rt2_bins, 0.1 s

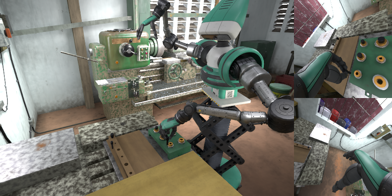R 456 -202 586, 0 0 -100, 100 0 0, 96, tips 15 -12 123, 21 106 124, 4 106 125, -13 107 122, -28 104 102. L 399 249 126, 0 0 -100, -91 42 0, 7, tips 15 -34 124, 24 -55 125, 7 -58 126, -10 -43 56, -22 -42 51. Base. Camera 581 959 683, -9 -90 -42, -99 10 -1

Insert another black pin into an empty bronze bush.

0 128 128 128 128 128 128 0 128 128 128 128 128 128 128 128 128 128 128 128 128 128 128 128 128 128 128 128 128 255 128 128 128 128 128 128 128 128 128 128 128 128 128 128 128 128 128 128
